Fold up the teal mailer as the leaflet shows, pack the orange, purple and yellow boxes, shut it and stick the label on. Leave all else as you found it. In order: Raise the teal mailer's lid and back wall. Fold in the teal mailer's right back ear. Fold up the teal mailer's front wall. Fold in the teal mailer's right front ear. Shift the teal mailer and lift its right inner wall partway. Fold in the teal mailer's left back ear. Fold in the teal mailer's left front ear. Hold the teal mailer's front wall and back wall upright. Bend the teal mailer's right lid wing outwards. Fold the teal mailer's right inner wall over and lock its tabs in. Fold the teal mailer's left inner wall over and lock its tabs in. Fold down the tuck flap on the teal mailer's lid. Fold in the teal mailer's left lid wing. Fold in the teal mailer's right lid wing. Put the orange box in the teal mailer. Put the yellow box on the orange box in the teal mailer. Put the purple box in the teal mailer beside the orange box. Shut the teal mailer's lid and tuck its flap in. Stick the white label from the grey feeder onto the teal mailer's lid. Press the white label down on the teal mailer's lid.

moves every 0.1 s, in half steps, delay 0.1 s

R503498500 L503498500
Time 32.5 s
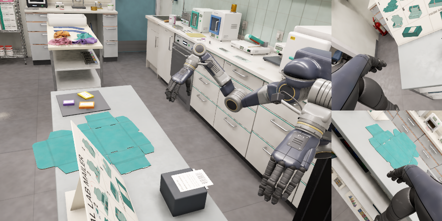C527 R528633549500600500427500432096t515488623i521606624m504606625r487607622l472604602e597631546 L577609377500600500573500569096t515512623i521394624m504394625r487393622l472396602e635613432

hold
Li501500500r500511501l500502501
Li502500500m501500500r500542494l502524507
Li502500500m502500500r502563467l506554496
Lr503550448l507561468
Ll505538455
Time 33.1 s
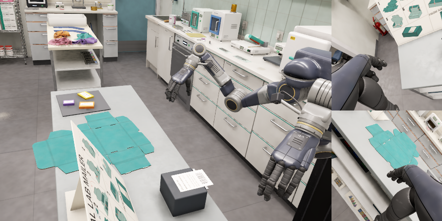C527 R528633549500600500427500432096t515488623i521606624m504606625r487607622l472604602e597631546 L577609377500600500573500569096t515512623i523395624m505394625r488438613l474424609e635613432

Ll501511465
Ll500500486
Lr500500495l501500495
Ll501499497
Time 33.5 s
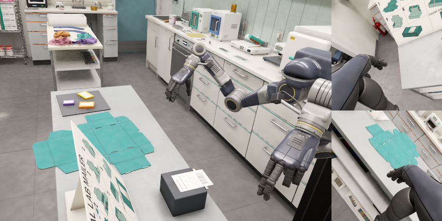C527 R528633549500600500427500432096t515488623i521606624m504606625r487607622l472604602e597631546 L577609377500600500573500569096t515512623i523394624m506394625r490460571l478462563e635613432

Ri501500500r500489501l500498501 Ll500499497
Ri502500500m501500500r500458494l502476507 Ll500499499
Ri502500500m502500500r502437467l506446496
Rm502500500r503450448l507439468
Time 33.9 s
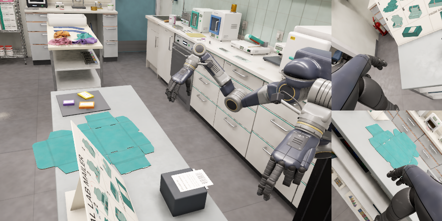C527 R528633549500600500427500432096t515488623i522605624m504606625r487589622l472597606e597631546 L577609377500600500573500569096t515512623i523394624m506394625r490460566l479461560e635613432

Rl505462455
Rl501489465
Rl500500486
Rt504500500i499501499m498499500r500499497l501500496
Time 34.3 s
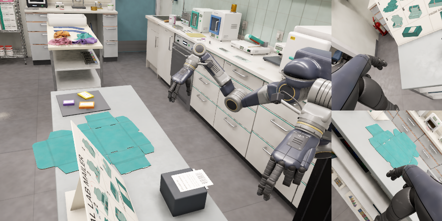C527 R528633549500600500427500432096t515488623i523606624m506606625r490540571l479538566e597631546 L577609377500600500573500569096t515512623i523394624m506394625r490460566l479461560e635613432

Rt520512501i500512495m498485501r500499491l501500493
Rt519520502i501510495m498483501l501500493
Rt513536503i501510495m498486502r500499492l500500494
Rt505541499i501507496m499483498r500499495
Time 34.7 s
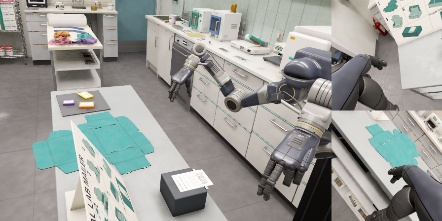C527 R528633549500600500427500432091t531498624i523615620m504594626r490538563l479538557e597631546 L577609377500600500573500569096t515512623i523394624m506394625r490460566l479461560e635613432

Rt504542493i501507496m500483498
Rt503541486i501507496m502484497
Rt501537480i501507496m501484495
Rt500530477m501485495
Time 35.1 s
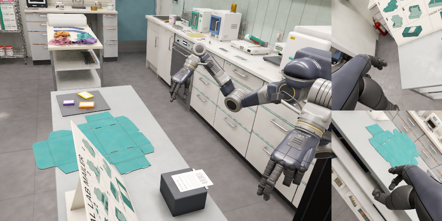C527 R528633549500600500427500432032t538549620i524618619m504574625r491537559l479538554e597631546 L577609377500600500573500569096t515512623i523394624m506394625r490460566l479461560e635613432

Rt499520479i500506496m500485494
Rt498512482i500506496m500486493
Rt497506488i500506495m500487491
Ri501506496m501488491
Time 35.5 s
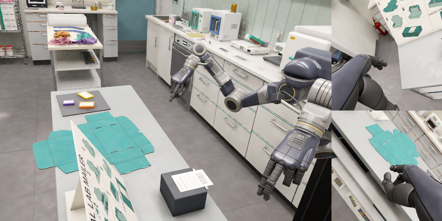C527 R528633549500600500427500432000t537580593i524625614m504555617r491537559l479538554e597631546 L577609377500600500573500569096t515512623i523394624m506394625r490460566l479461560e635613432

Rt501501497i501506495m501489490
Ri501506495m501490489
Rt502500499i501506494m500490489
R506496500t502500499i501507493m500492488
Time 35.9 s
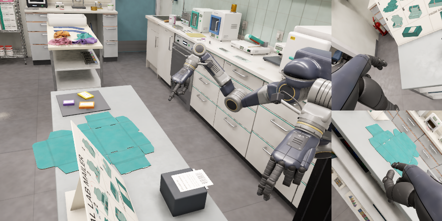C527 R528633549500600500427500432000t536583587i525633608m505540604r491537559l479538554e597631546 L577609377500600500573500569096t515512623i523394624m506394625r490460566l479461560e635613432

R507496499t501500500i500506493m500493488
Rt501500500i500504496m500494488
Rm500496490
Rm500499492
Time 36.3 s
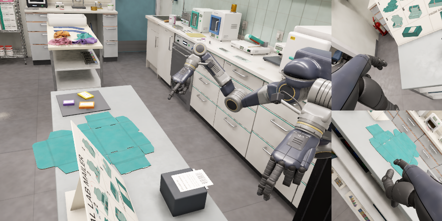C527 R529633549500600500427500432000t538583586i526640601m505530589r491537559l479538554e597632546 L577609377500600500573500569096t515512623i523394624m506394625r490460566l479461560e635613432

Rm500500494
Rm500501495 B500497501
Rm500502495 B499493502
Rm500502496 B498489503
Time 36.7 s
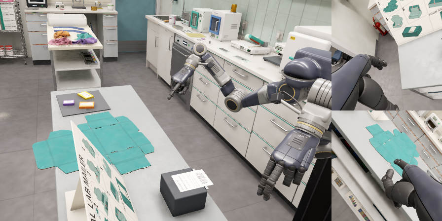C527 R529633549500600500427500431000t538583586i526640601m505529579r491537559l479538554e596632546 L577609377500600500573500569096t515512623i523394624m506394625r490460566l479461560e635613432

Rm500502496 B497484504
Rm500503496 B496479505
Rm500503496 B495475506
Rm500503496 B495471507
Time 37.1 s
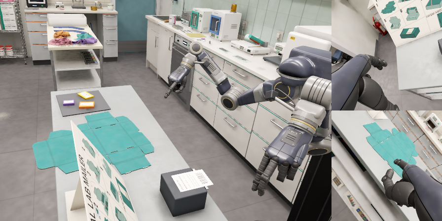C527 R524633553500600500428500431000t538583586i526640601m505532573r491537559l479538554e592631551 L574609382500600500572500570096t515512623i523394624m506394625r490460566l479461560e631613438

Rm500503496 B494467509
Rm500503496 B493464510
Rm500503497 B493460511
Rm500503497 B493456511
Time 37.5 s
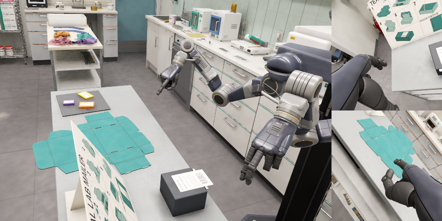C527 R514633561500600500430500429000t538583586i526640601m505536568r491537559l479538554e582631560 L569609391500600500570500571096t515512623i523394624m506394625r490460566l479461560e624613448

Rm500503497 B492453512
B491450513
B491448513
R503498500 B491446514
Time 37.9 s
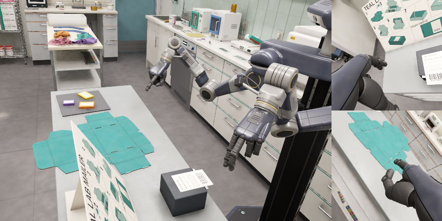C527 R499633572500600500433500426000t538583586i526640601m505540564r491537559l479538554e567631574 L560609404500600500567500574096t515512623i523394624m506394625r490460566l479461560e613613463

B490443515
B490441515
B490440515
B489439516
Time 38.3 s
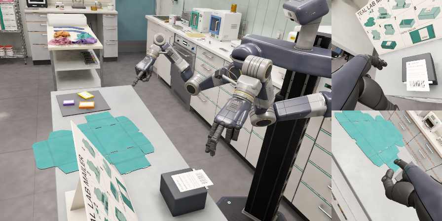C527 R480633585500600500436500423000t538583586i526640601m505540564r491537559l479538554e548631589 L549609420500600500564500577096t515512623i523394624m506394625r490460566l479461560e599613481

B489439516
B489439516
B490438516
B490438516
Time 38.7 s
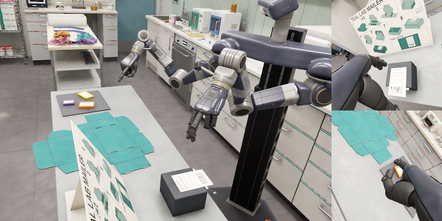C527 R459633597500600500440500420000t538583586i526640601m505540564r491537559l479538554e527631605 L536609436500600500560500580096t515512623i523394624m506394625r490460566l479461560e583613500

B489439516
L503500500 B489440516
B490441515
B491443514
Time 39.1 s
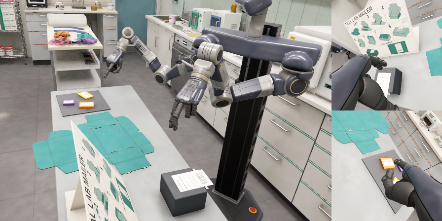C527 R437633609500600500444500417000t538583586i526640601m505540564r491537559l479538554e505631620 L522609452500600500556500583096t515512623i523394624m506394625r490460566l479461560e567613518

B491445514
B491447514
B491449513
B491452512
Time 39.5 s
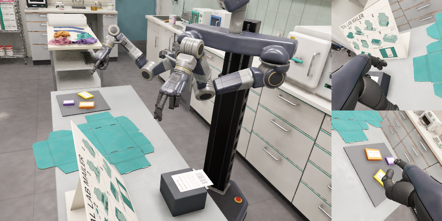C527 R417633618500600500447500415000t538583586i526640601m505540564r491537559l479538554e484631633 L509609465500600500552500585096t515512623i523394624m506394625r490460566l479461560e550613533

B492456512
B493459511
B494462510
B494466509
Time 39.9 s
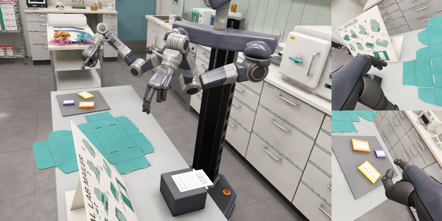C527 R401633626500600500451500413000t538583586i526640601m505540564r491537559l479538554e467632642 L498609476500600500549500587096t515512623i523394624m506394625r490460566l479461560e537613545

B494471508
B495475506
B496478505
B497482505
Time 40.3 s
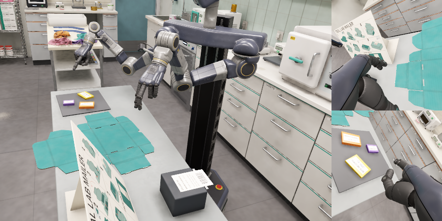C527 R390633630500600500453500412000t538583586i526640601m505540564r491537559l479538554e455632648 L490609483500600500547500588096t515512623i523394624m506394625r490460566l479461560e528613553

B498487504
B499492502
hold
hold
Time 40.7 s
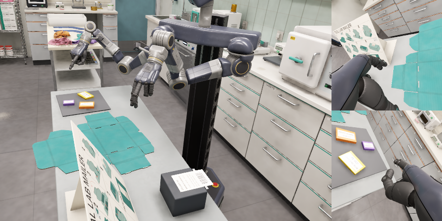C527 R384633632501600500454500411000t538583586i526640601m505540564r491537559l479538554e450632651 L487609486500600500546500589096t515512623i523394624m506394625r490460566l479461560e523613556

hold
hold
hold
hold
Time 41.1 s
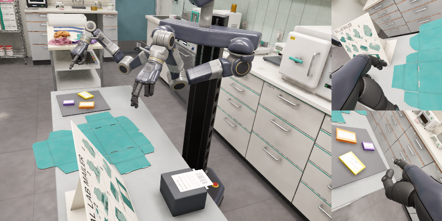C527 R385633632500600500454500411000t538583586i526640601m505540564r491537559l479538554e450632651 L487609485500600500546500589096t515512623i523394624m506394625r490460566l479461560e523613556

hold
hold
R518498457504490507500 L487530519500514500500t500498501i501504501m500502500
R531502414506478513500 L472562538500530500500t500495501i501508501m500505500
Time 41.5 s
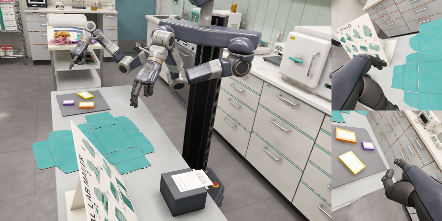C527 R384633632500600500454500411000t538583586i526640601m505540564r491537559l479538554e450631651 L487609486500600500546500589096t515512623i523394624m506394625r490460566l479461560e523613556

R537502396508474515500 L467574545500534500500t500496501
R537502396508474515500 L467572545500534500500t500493501i500505500m500505500
R537502399506474516500 L467572545501534502500m500505500
R536502402506476516500 L467572545501534502500t500496501i500502500m500502500
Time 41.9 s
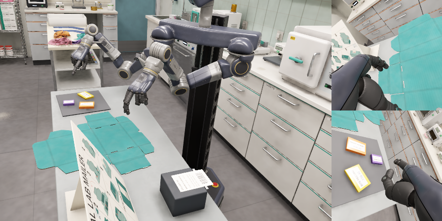C527 R391634611489599505470501405000t538583586i526640601m505540564r490537559l479538554e450638644 L479624494501600500566500575091t515507624i524403625m506399625r490460566l479461560e527623562

R536502402508476515500e498512473 L467570545498534501500t500486501i499507501m500507500r500499498l500500498e521538527
R537502399508474515500e495500491 L467572545498534501500t500496500i500502500m500503500r500499500l500500499e521534524
R537500399506474516500e491496487 L467572545501534502500t500489501i500505501m500507500r500499498l500500498e521534518
R536500402506476516500e486500472 L469566540501530502500t500507499i500495500m500498500r500500501l500500501
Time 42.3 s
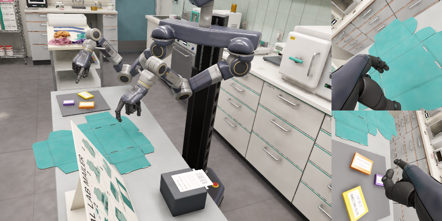C527 R398634589476597507489505401000t538583586i526640601m505540564r491537559l479538554e450641638 L471640504500600500583500555074t515495626i523408626m506406625r490460565l479461559e531632568

R538502400506474516500e484500463 L483540526500518500500
R535504400506474516500 L497512508i500496499
R536502402506476516500
R534502409506476513500 L503498500500500503500
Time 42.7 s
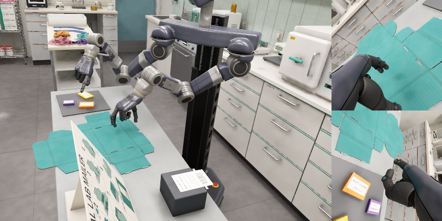C527 R405635567463593507507510401000t538583586i526640601m505540564r490537559l479538554e446640631 L467650510501600500590499543082t515501625i524404626m506404625r490460566l479461559e534636570

R522500443502484509500
L504498502500500500500
R503498503498500501500
hold
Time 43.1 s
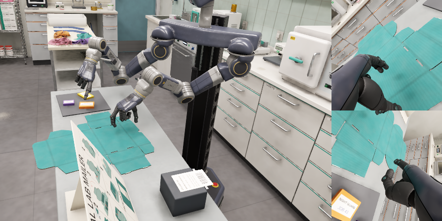C527 R409635553456590505518514403000t538583586i526640601m505540564r490537559l479538554e444639624 L467650510500600500591500542083t515502625i524404625m506404625r490460566l479461560e534637570

R503498500
hold
hold
L504498499
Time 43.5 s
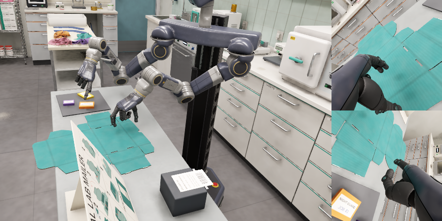C527 R409635554456590505517514402000t538583586i526640601m505540564r491537559l479538554e444639625 L467650510500600500591500543083t515502625i524404625m506404625r490460566l479461560e534637570

hold
hold
hold
L535506509493500514500t500493500i500509500m500508500
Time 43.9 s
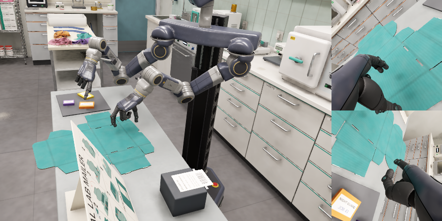C527 R409635554456590505517514402000t538583586i526640601m505540564r490537559l479538554e444639625 L467650510500600500591500543083t515502625i524404625m506404625r490460566l479461560e534637570

L564514518488498526500t500489500i500512500m500512500
L564524518488498526500t500489500i500512500m500512500
L546532513490500519500t500497500i500505500m500505500
L524536506495500510500t500497500i500502500m500503500
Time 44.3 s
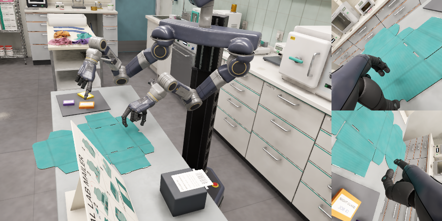C527 R409635554456590505517514402000t538583586i526640601m505540564r491537559l479538554e444639625 L477654512484598492589518543061t515492625i524417625m506416625r490460566l479461560e546649576

L507532499t500501500m500501500
L493526495t500491499i500505499m500505499r500500499l500500499
L488518492500500500500t500499500i500501500m500501500r499500500l501500500
L482510489t500491499i500504500m500504499r500500499l500500499
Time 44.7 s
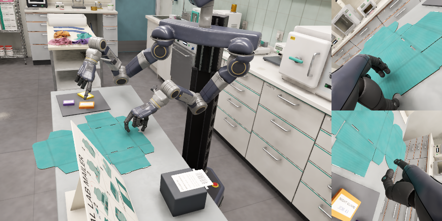C527 R409635554456590505517514402000t538583586i526640601m505540564r491537559l479538554e444639625 L478660512481598491588521543054t515488624i524420625m506419625r490460566l479461559e553654577

L477508486t500501500i500498500m501498500r500500501l500500501
L474510483i500498500e480486496
L474508483t499502500
L474508483
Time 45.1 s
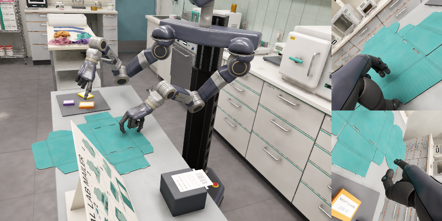C527 R409635554456590505517514402000t538583586i526640601m505540564r490537559l479538554e444639624 L472660509482598492588520543059t516492624i524418625m507418625r490460566l478461560e549651575

L474510483t499496500
L474508483t499495501
L476508484
L476508484t500494501
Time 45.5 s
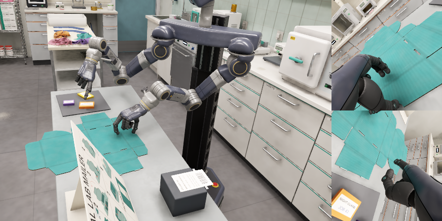C527 R409635554456590505517514402000t538583586i526640601m505540564r491537559l479538554e444639624 L467660505482598492588520543059t514492624i524418625m507418625r490460567l478461560e544648573

L474510483
L474510483t501494500
L476508484t501494500
L480502486
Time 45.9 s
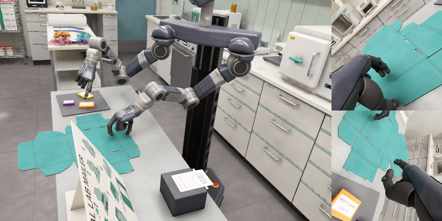C527 R409635554456590505517514402000t538583586i526640601m505540564r491537559l479538554e444639624 L461660502482598491588520543057t514489624i524418625m507418625r490460567l478461560e541644570

L481490487
L481470493502500496500
L479452497507500486500t501500500
L468454496510500478500t500503500
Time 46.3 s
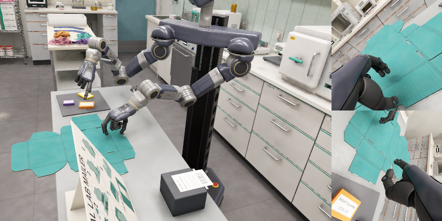C527 R409635554456590505517514402000t538583586i526640601m505540564r491537559l479538554e444639625 L456656500485599493589516543052t515485625i524418625m507418625r490460567l478461560e537640566

L459464493512500474500
L473478494508500482500
R503498500 L495490497
Lt500501500
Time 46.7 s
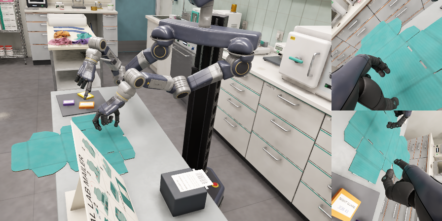C527 R409635554456590505517514402000t538583586i526640601m505540564r490537559l479538554e444639625 L450650499501600500590499543055t515488625i524418625m507418625r490460567l478461560e527625558

hold
hold
hold
L501500502
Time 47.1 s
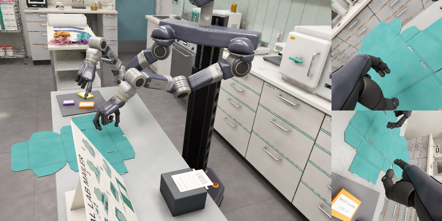C527 R409635554456590505517514402000t538583586i526640601m505540564r490537559l479538554e444639625 L450650499500600500590500543056t515488625i524418625m507418625r490460567l478461560e527625558

hold
L501498502
hold
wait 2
R466518482497502497500 L510524505500504500500t500509500i500492501m500492501e504508507
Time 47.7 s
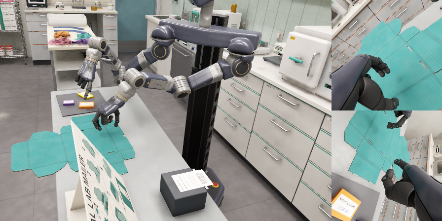C527 R409635554456590505517514402000t538583586i526640601m505540564r490537559l479538554e444639625 L450650499500600500590500543056t515488625i524418625m507418625r490460567l478461560e527625558

R432536464493504495500 L514546509502510499500t500514500i500486501m500486501
R419544456493504495500 L512552508502510499500i500488500
R419544456492504497500 L511542504500506500500
R419542456492506497500 L508532503500504500500
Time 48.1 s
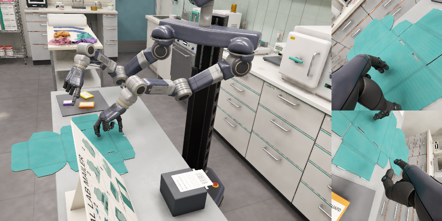C527 R395643546460592502515509402000t538583586i526640601m505540564r491537559l479538554e443638621 L451659500501600501592499538082t515501625i524405626m507405626r490460567l478461560e529628559

R421542458492506497500 L505524503t500501500
R419542456490504498500 L505530503m500499500
R418546455490504498500 L505536503
R417546453490504495500 L505538503
